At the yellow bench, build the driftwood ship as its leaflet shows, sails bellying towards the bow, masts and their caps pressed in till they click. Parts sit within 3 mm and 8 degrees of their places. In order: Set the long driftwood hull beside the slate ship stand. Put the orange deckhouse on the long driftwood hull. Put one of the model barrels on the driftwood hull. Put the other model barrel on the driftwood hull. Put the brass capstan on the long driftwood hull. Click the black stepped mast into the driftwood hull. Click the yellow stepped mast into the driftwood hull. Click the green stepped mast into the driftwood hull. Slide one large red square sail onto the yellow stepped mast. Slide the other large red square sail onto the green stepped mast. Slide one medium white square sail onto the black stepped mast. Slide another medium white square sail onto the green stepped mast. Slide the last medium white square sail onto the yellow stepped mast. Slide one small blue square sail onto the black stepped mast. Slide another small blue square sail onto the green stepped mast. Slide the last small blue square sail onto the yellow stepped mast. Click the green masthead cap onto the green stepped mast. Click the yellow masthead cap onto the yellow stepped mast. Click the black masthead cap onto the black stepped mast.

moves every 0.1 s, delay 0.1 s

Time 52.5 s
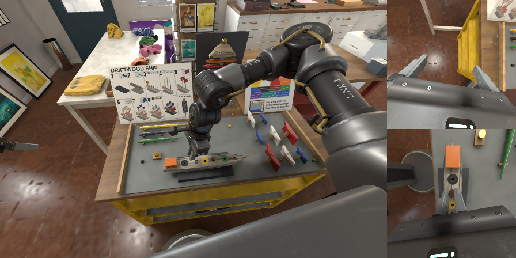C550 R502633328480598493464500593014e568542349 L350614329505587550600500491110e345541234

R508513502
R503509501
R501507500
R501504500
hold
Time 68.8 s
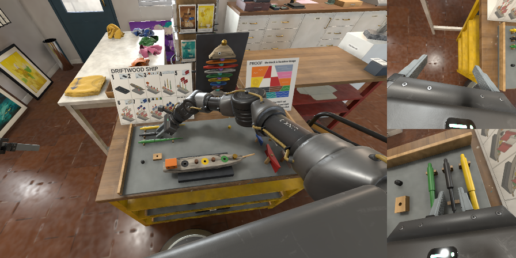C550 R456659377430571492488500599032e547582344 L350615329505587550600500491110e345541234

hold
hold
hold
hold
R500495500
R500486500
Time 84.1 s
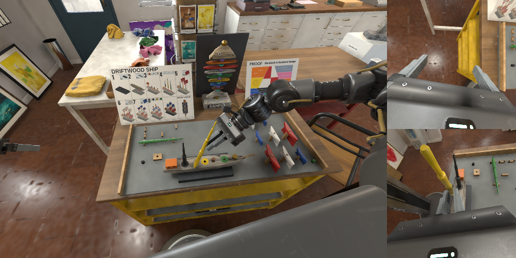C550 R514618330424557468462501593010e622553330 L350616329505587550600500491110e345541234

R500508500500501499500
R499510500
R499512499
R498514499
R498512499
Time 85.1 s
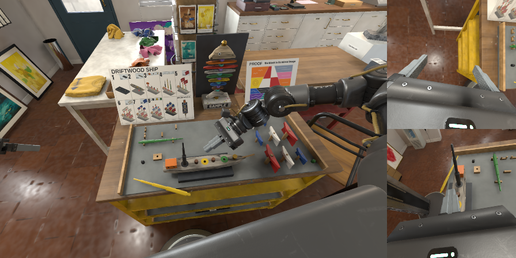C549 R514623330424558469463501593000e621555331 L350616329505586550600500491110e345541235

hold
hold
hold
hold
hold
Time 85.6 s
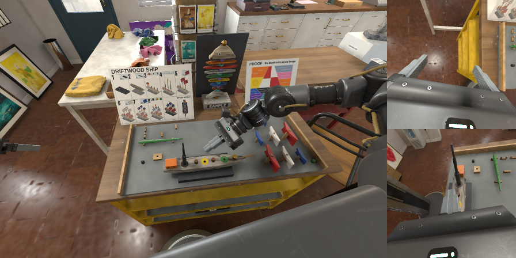C550 R514623330424558469463501593000e621555331 L350616329505587550600500491110e345541235

hold
R500499500
R500496499
R500494499
R500493500
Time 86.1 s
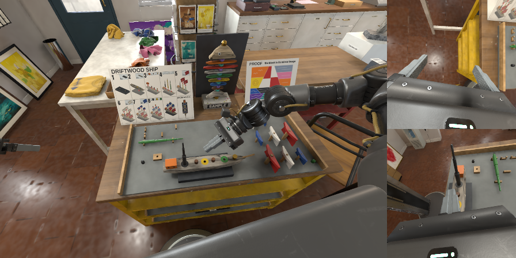C550 R514623330424558469463501593000e621555331 L350616329505587550600500491110e345541234

R500493500
R500494500
R501495500
R501499500
R500503499
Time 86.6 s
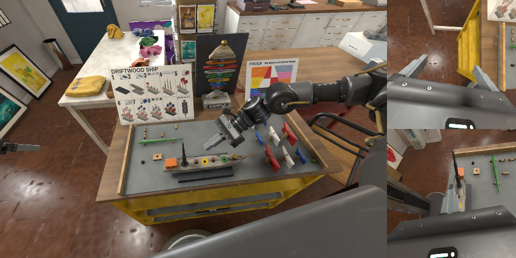C550 R514620330424558469463501593000e622553330 L350616329505587550600500491110e345541234

R500506499
R500507500
R500507500
R500506500
R500506500
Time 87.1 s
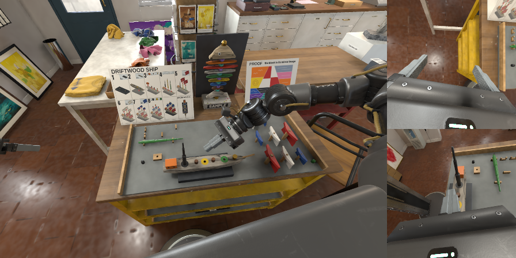C550 R514622330424558469463502593000e622555330 L350616329505587550600500491110e345541234

R500505500
hold
R500499501
hold
hold
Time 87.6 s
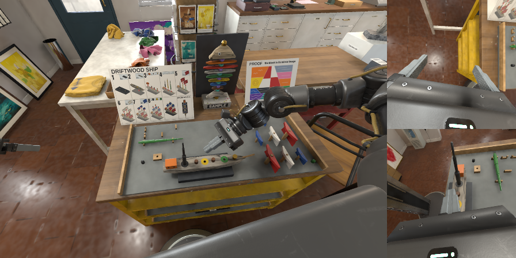C550 R514624330424558469463501593000e621556331 L350616329505587550600500491110e345541234

hold
R502489500500500500532 L500508494499498500460
R503477500 L500517486498495500460
R505460500 L499530475497491500460e497516486
R507448498 L499539467497488500460e497520483
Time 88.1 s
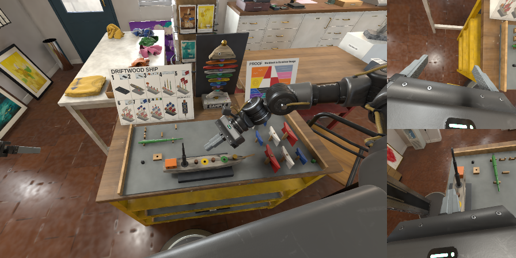C550 R515618330424558469463501593012e624552328 L350620326502587549600500496093e344544231

R508438498501501499500 L499547461496485500460
R508434496e513466484 L499550459495484500465
R508433495500501498500 L500552458495484499500e499520484
R508432493500501498500 L501552458495484499500
R508433491501502498500e510472482 L503553457495483499500
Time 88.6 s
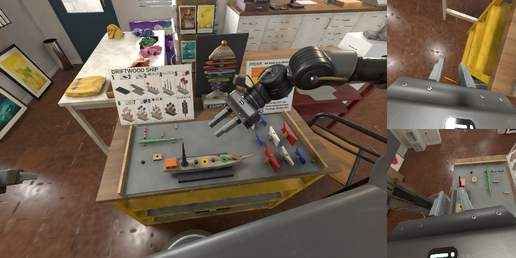C549 R518590329425559471465501593032e630539322 L349642309492591542598500519036e343551225

R507432490501502498500e508470483 L506550460496483498500e502517495
R507433488501502497500e505470485 L508551460495483498500
R507433487501502497500e503472485 L509553460495483498500
R507434486501502497500e500471486 L511550463496484498500e501522507
R507434485501503496500e498470486 L514551463496483497500e503525508
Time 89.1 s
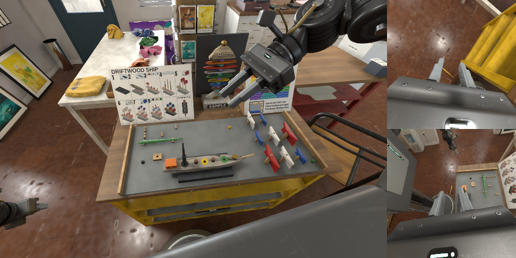C550 R523553323426563476469500595032e634522312 L352671286484594529587500550036e344563225

R506433485501503496500e495468487 L517549464496483497500
R506434484501503497500e492468487 L519549465496483497500
R505438486501502497500e491468488 L520548466496483496500
R505445488501502497500e489469488 L522548468496483496500
R504459491 L524547469496483496500
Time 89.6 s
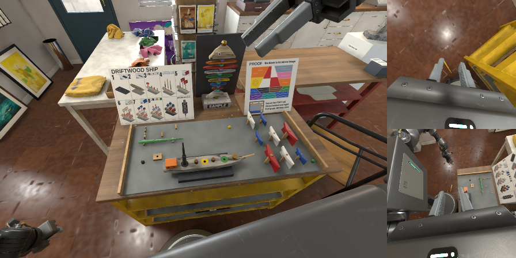C550 R526523316429568481474500596032e631509307 L360694270482597518570500571036e346574231

R503472493500501499500 L527547470497483496500
R501486497500501499500 L528544472497483495500
L530544473497483495500
L531543475498483495500
L532542475498484496500
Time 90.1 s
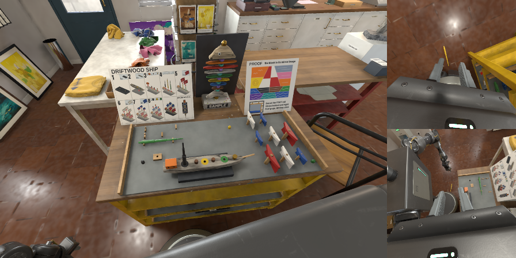C550 R527510313430569482476500597032e628502304 L374717256486599507546500589036e354592237

R500500500 L533542476498484496500
L534540478499484495500
L533539479499484495500e526535499
L530535481499486496500
L525527486499489496500
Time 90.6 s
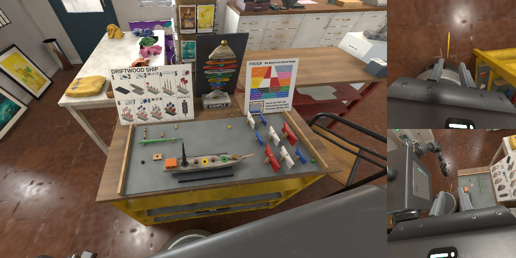C550 R527510313430569482476500597032e628502304 L390738244493600502519500598036e366611237

L517518490500493497500
L508509495500496499500
hold
hold
hold
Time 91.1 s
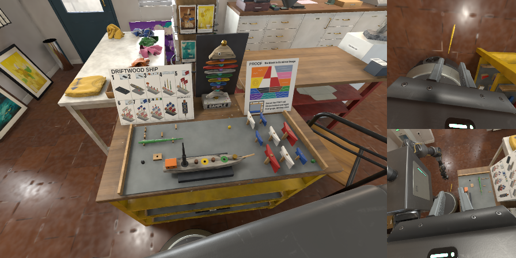C550 R527510313430569482476500597032e628502304 L397747239496600500507500600036e372619235

hold
L500500500
R500501500 L500502500
R500504500e500504500 L500505500e500504501
R500509500e500509499 L500508500e499508501
R500512500e500513499 L500511500e499512501
R500514500e500515500 L500514500e499515500
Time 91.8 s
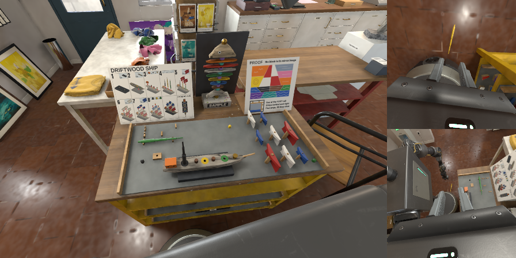C550 R527511313430569482476500597032e628501303 L397747239496600500507500600036e372619236

R500518500e500518500 L500518500e500518500
R500522500e500521500 L501522500e501522500
R500525500e501524501 L500525500e502524500
R500527500e502526501 L500528500e504526500
R500526500e501525501 L500526500e503525500
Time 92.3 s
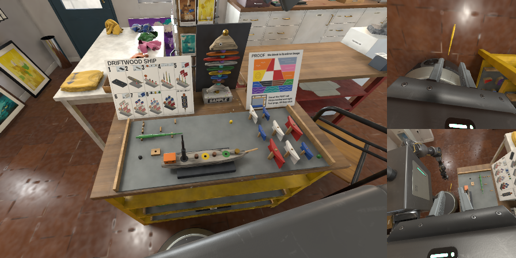C550 R527512313430569482476500597032e629503304 L397748239496600500507500600036e373620236

R500524500e501523500 L501524500e501523500
R500522499e500522500 L500522500e499522500
R500523499e500524500 L500523500e500523500
R500523500e500523500 L500523500e500522500
R501522500e500522500 L499521500e499522500
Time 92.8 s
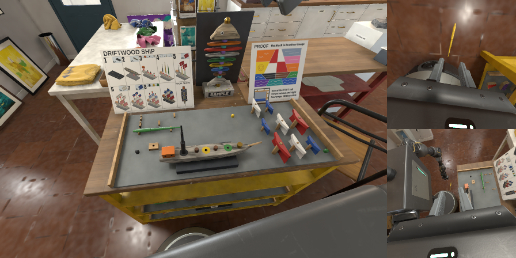C550 R527512313430569482476500597032e629503304 L398749239496600500507500600036e374621236

R501521500e500522500 L500521500e499521500
R500521500e500521500 L500521500e499521500
R500523500e500522500 L500523500e501523500
R500522500e500522500 L500522500e500522500
R500521500e500522500 L500521500e499522500
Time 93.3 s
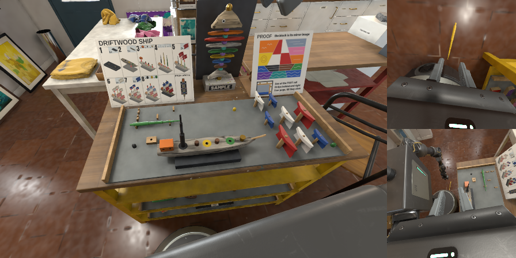C550 R527512313430569482476500597032e629503304 L397749239496600500507500600036e374620236

R500522500e500522500 L500522500e500522500
R500523500e500522500 L500523500e500522500
R500522500e500522500 L500522500e500522500
R500521500e500522500 L500521500e499521500
R500521499e499521500 L500521500e499521500
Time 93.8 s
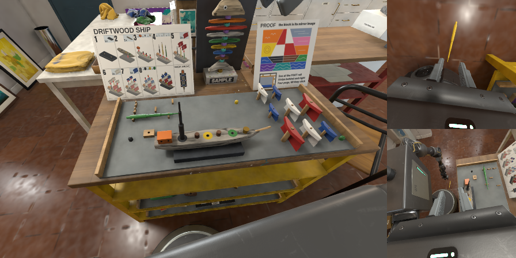C550 R527512313430569482476500597032e629502304 L397749239496600500507500600036e374619236

R500523499e500523500 L500523500e500523500
R500523500e500523500 L500523500e500523500
R500522501e500522500 L500522500e499522500
R500523500e500523500 L500523500e500523500
R500522499e500523500 L500522500e499522500
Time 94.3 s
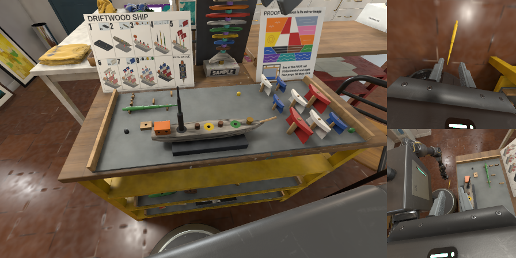C550 R527512313430569482476500597032e629502304 L397748239496600500507500600036e374619236

R500523500e500523500 L500523500e500523500
R500523500e500523500 L500523500e500523500
R500523500e500523500 L500523500e500523500
R500522500e500523500 L500522500e500522500
R500522500e500522500 L500522500e500522500
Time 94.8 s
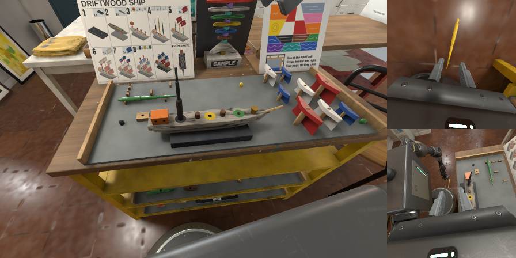C550 R527512313430569482476500597032e629502304 L397748239496600500507500600036e374619236

R500522500e500522500 L500522500e500522500
R500522500e500522500 L500522500e500522500
R500522500e500522500 L500522500e500522500
R500523500e500523500 L500523500e500523500
R500522500e500523500 L500522500e499522500
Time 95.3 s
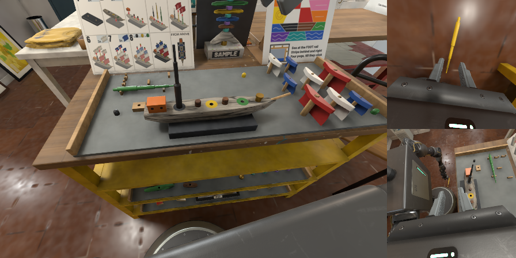C550 R527512313430569482476500597032e629503304 L397748239496600500507500600036e374620236

R500522500e500523500 L500522500e499523500
R500523500e500523500 L500523500e500523500
R500523500e500523500 L500523500e500523500
R500522500e500522500 L500522500e499522500
R500519500e499521499 L500519500e497520500
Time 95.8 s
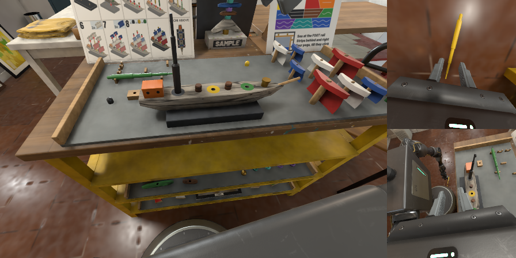C550 R527512313430569482476500597032e629502304 L397748239496600500507500600036e373619236

R500516500e498518499 L500516501e496517499
R500512500e499514499 L500512501e497513499
R500508499e500509500 L500509500e499509500
R500505499 L500505499
hold
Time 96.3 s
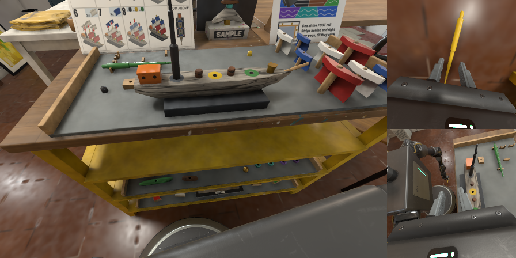C550 R527510313430569482476500597032e628501303 L397747239496600500507500600036e372619236

hold
hold
L500509501
L499519501
L499528502
L498531501
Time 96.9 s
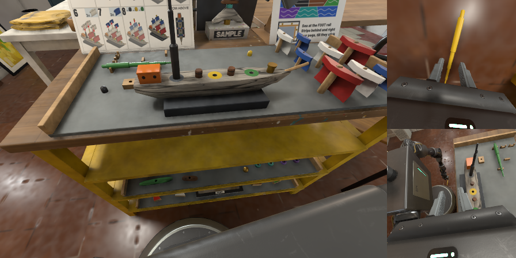C550 R527510313430569482476500597032e628502304 L397752240496600500507500600036e377624236

L500527501
L500521500
L500514500
L500509499
L500506500
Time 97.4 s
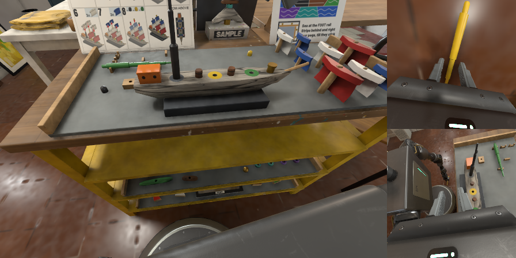C550 R527511313430569482476500597032e628502304 L397763240496600500507500600036e388631236

L500504500
hold
L500501500
hold
hold
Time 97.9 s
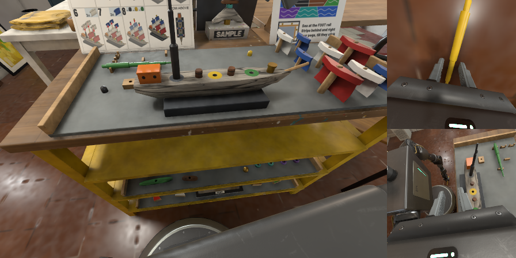C550 R527511313430569482476500597032e628502304 L397764240496600500507500600036e389632236

hold
L500500500500500500464
hold
hold
hold
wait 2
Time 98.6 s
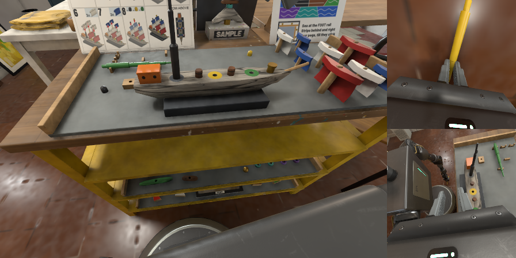C550 R527511313430569482476500597032e628502304 L397764240496600500507500600011e389632236

L499496500
L498489500
L494479501
L490469501
L486464501e462469501
L485462501500500499500e463467500
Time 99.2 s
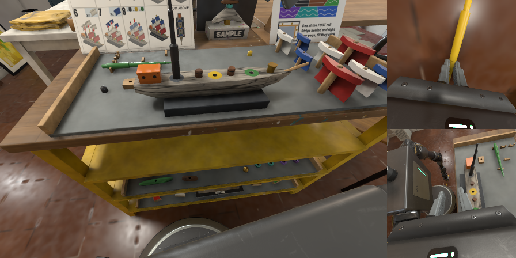C550 R527511313430569482476500597032e628502304 L394755240496600500507500600011e376623236

L487467501e471472499
L490475501
L494485500
hold
hold
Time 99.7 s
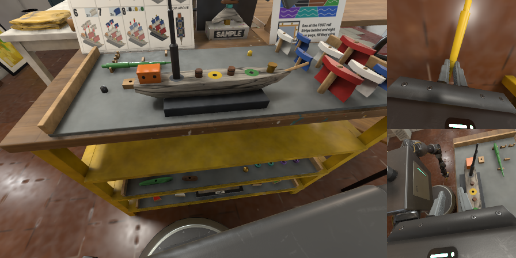C550 R527510313430569482476500597032e628502304 L389742241497600500507500600011e367613235

hold
hold
R500499500 L500499500
R500497500 L500497500
R500493500e500493500 L500493500e500494500
R500490500e500489500 L500490501e501490501
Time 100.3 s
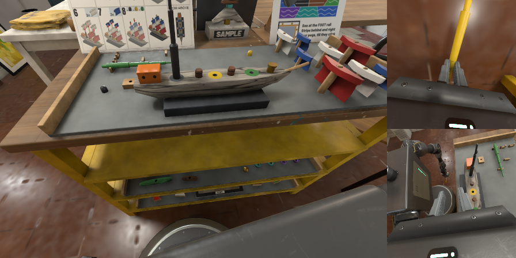C550 R527510313430569482476500597032e628502303 L389741240497600500507500600011e366613235

R500486500e501485500 L500487501e502486501
R500484500e500483500 L500484500e501484500
R500480500e500480500 L500480500e500480500
R500477500e500478500 L500477500e499477500
R500473500e499475499 L500473500e497474499
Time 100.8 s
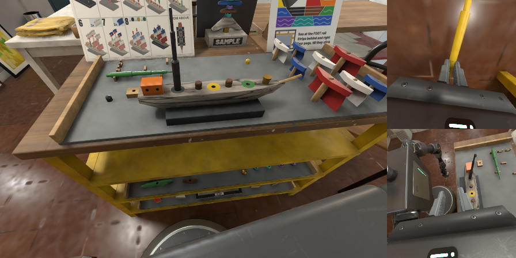C550 R527510313430569482476500597032e628502303 L389741241497600500507500600011e366613235

R500472500e498475499 L500472500e496473499
R500476499e499477500 L500475500e498476500
R500477499e500478500 L500477500e499477500
R501478500e500478500 L499478500e500478500
R501478500e500478500 L499478500e500478500
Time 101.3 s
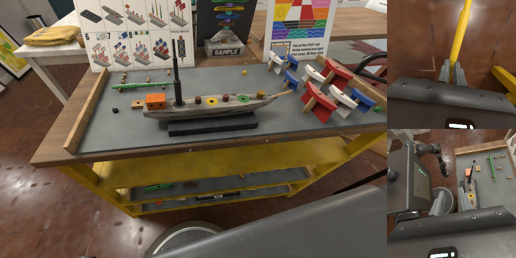C550 R527508313430569482476500597032e628502303 L389740241497600500507500600011e365613235

R500478500e500478500 L500478500e500478500
R500479500e500478500 L500479500e501479500
R500478500e500478500 L500478500e500478500
R500479500e500478500 L500479500e500479500
R500479500e500479500 L500479500e500479500
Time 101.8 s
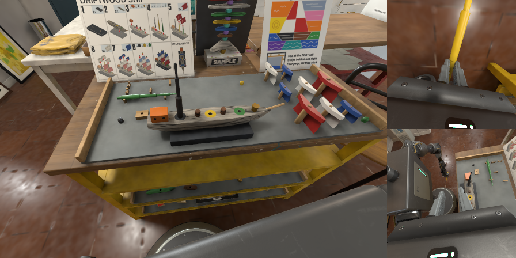C550 R527508313430569482476500597032e628501303 L389740241497600500507500600011e365612235

R500479500e500479500 L500479500e501479500
R500477500e500478500 L500477500e500477500
R500477500e500477500 L500477500e500477500
R500478500e500478500 L500478500e501478500
R500477500e500477500 L500477500e500477500
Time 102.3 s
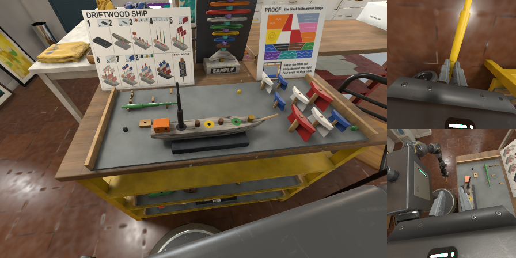C550 R527509313430569482476500597032e628501303 L389740241497600500507500600011e365612235

R500477500e500477500 L500477500e500477500
R500478500e500477500 L500477500e500477500
R500477500e500478500 L500477500e500477500
R500477500e500477500 L500477500e500477500
R500478499e500478500 L500478500e501478500
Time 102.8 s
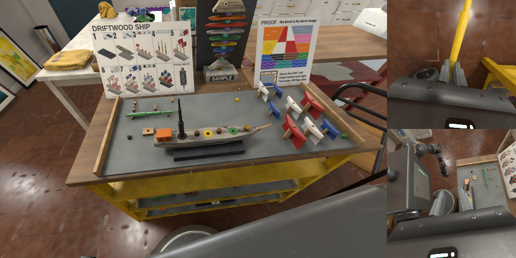C550 R527508314430569482476500597032e628502303 L389740241497600500507500600011e365613235

R500478499e500478500 L500478500e500478500
R500477500e500478500 L500477500e500478500
R500478500e500478500 L500478500e500478500
R500478500e500478500 L500478500e500478500
R500479500e500479500 L500479500e501479500
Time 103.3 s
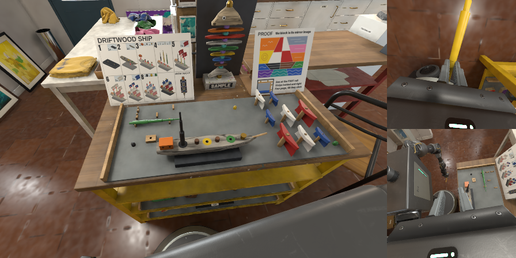C550 R527509313430569482476500597032e628501303 L389740241497600500507500600011e365612235

R500478500e500478500 L500478500e500478500
R500478500e500478500 L500478500e500478500
R501477500e500478500 L500477500e500478500
R501478500e500478500 L500478500e500478500
R500477500e500478500 L500477500e500477500
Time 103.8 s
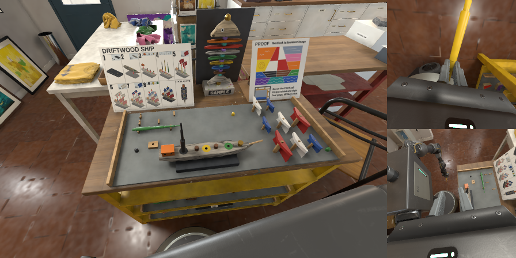C550 R527509313430569482476500597032e628502303 L389740241497600500507500600011e365613235

R500477500e500477500 L500477500e500477500
R500478500e500477500 L500478500e500478500
R500478500e500478500 L500478500e500478500
R500479500e500478500 L500478500e500478500
R500478500e500478500 L500478500e500478500
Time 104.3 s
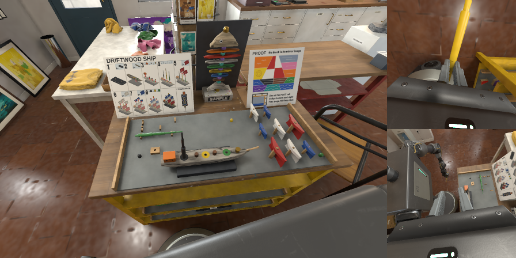C550 R527509313430569482476500597032e628502303 L389740241497600500507500600011e365613235

R500479500e500478500 L500479500e501479500
R500480499e501479500 L500481500e502480501
R500484499e502481501 L500484500e504482501
R500488500e502486501 L500487500e503486501
R500491500e501491501 L500491500e501491500
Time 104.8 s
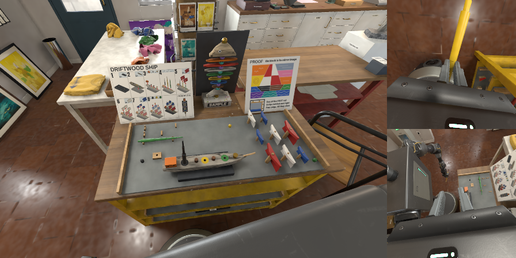C549 R527511313430570482476500597032e628502303 L389742241497600500507500600011e367613235

L501495500e500495500
R500497500 Le499498500
hold
hold
hold
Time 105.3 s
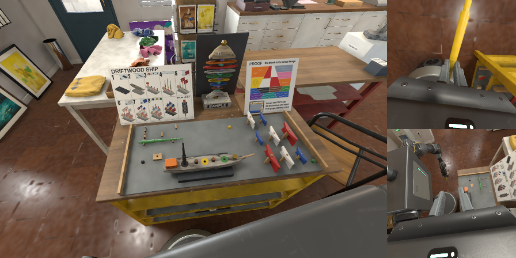C550 R527510313430569482476500597032e628502303 L389742241497600500507500600011e367613235

hold
R503508505500499500500 L509494501500497497500
R507517510 L519487504500493494500
R513528517500499501500 L533478507500488489500
R517536521500499501500 L544472509501485485500
R518541523500499501500 L553466512502483482500e489487493
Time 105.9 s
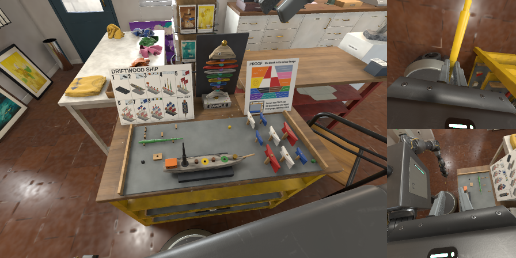C550 R530518318430569481474500597032e632509305 L399736242507600501496500600011e364609233

R517541523500498501500 L557463513503481481500e491488491
R516542523 L559462515504480480500e493492488
R515542522500499500500 L558462514506480481500e496496484
R514543520500499501500 L558461515508480481500
R513543519500499501500 L558460515509480482500
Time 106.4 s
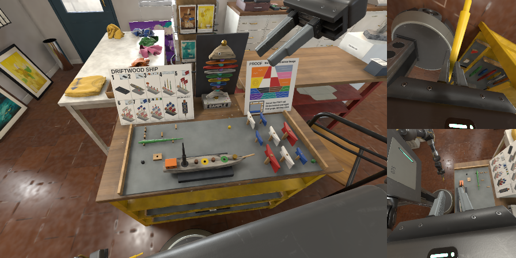C550 R538537328430568480472500596032e637518305 L424719248534593512466500594011e360606229

R513544517500498501500 L556460516510480482500
R511543516e505515501 L555459518510481483500
R510543515500499500500 L553458519512482485500
R509543515500499500500 L552457519512482486500
R508543513500499501500 L549457519513483487500e527530480
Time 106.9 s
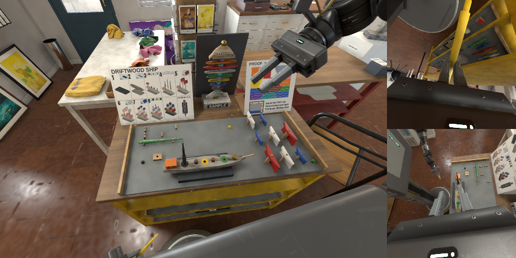C550 R544562338429567477469500595032e640529307 L454697258551575543435500576011e366614217

R507543512500499501500 L548456520513484488500e534533481
R506543511 L547455521514485489500e541536480
R505543510500499500500 L545454521514485490500e548536479
R504542509500499501500 L543454522513486491500
R503542508500499501500 L542454522513487492500
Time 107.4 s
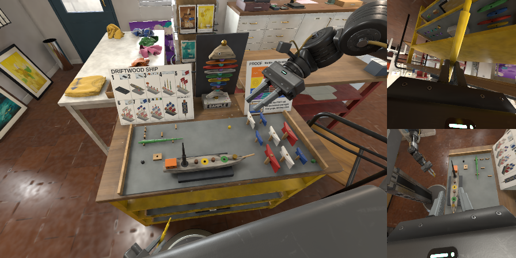C550 R547581343429566476467500595032e640535309 L476676267549554568419500558011e381627209

R503542507500499501500 L540452523513489494500
R503539506 L538452524512490494500
R502533505500499500500e495506508 L535451525511492495500e557521498
R501525504 L533451525511493495500e555518504
R500517503 L531449526511495496500
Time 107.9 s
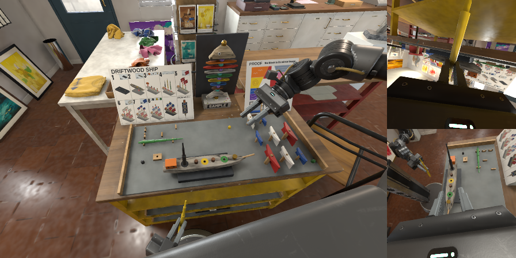C550 R548601346428564474465500594032e638541313 L495653279540533585410500543011e409641203

R501512502500500500500 L530450526510495496500
R501506501 L530450526510496496500
R501504501 L530450527510496496500e554506517
R500502501 L527452530509497496500e550504525
L522456534508497497500e544502531
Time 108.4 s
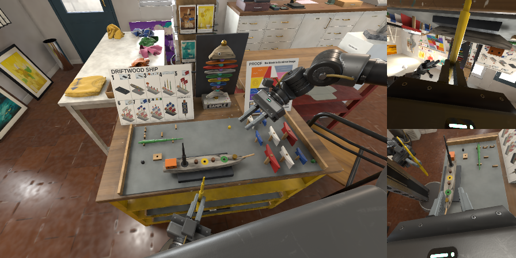C550 R549607347428564473465500594032e637542315 L510628292535515593406499535011e436646208

L516464538506499498500
L511471542505501498500
L504479545503503499500
R499500500 L499487545501504500500
L496495544500504500500e481495552
